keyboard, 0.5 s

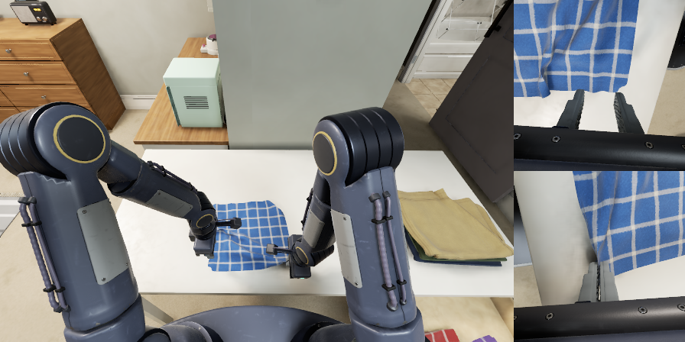R 104 746 273, -13 97 20, 0 -20 98, 2. L -141 708 302, 0 100 0, -1 0 -100, 38. Base. Head 0 49. Camera 1577, 0 75 66, 100 0 0

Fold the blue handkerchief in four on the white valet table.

R> x2 L> d4 f38 s22
